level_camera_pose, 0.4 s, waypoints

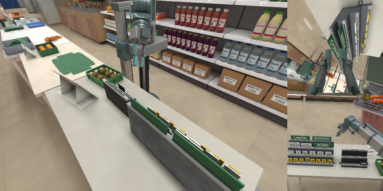R -31 249 513, -10 80 -59, 83 39 40, 17. Camera 594, -2 64 77, 100 3 0
R492562378490580441583539540017

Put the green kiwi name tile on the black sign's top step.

R499569368503578437595478477017
